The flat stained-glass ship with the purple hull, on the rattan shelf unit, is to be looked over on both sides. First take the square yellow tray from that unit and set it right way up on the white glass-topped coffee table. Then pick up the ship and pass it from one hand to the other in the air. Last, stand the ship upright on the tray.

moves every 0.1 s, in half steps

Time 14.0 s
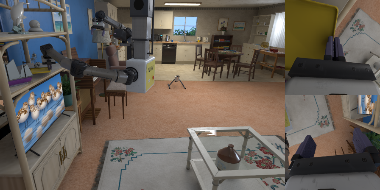C520 R395523711486595473401488509094e462521759 L312584635478588542590501544002e387572579

L595492515
L601492516
L601492516
L592492515e530498457
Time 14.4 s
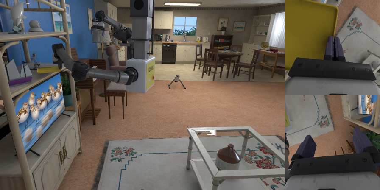C520 R395523711486595473401488509094e462521759 L332583639478588542590501544002e394574566

L581492514e526492468
L559496511
L539498508
L518498504
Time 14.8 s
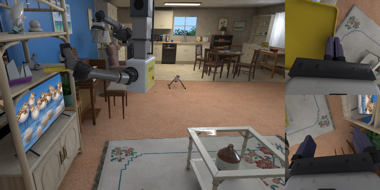C520 R395523711486595473401488509094e462521759 L343583641479588542590500544002e398573561

hold
hold
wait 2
B500500503
B500499507
